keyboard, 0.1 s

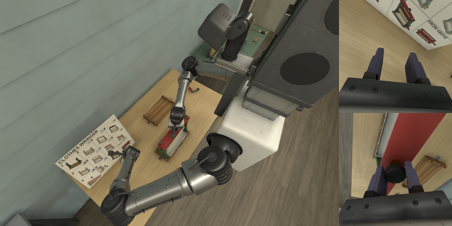R 77 958 487, 0 100 2, -100 0 3, 36. L -238 1042 314, -39 91 16, 22 -8 97, 44. Base. Camera 1203, 4 85 53, 100 -4 0

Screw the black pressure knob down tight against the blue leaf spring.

R> e12 x8
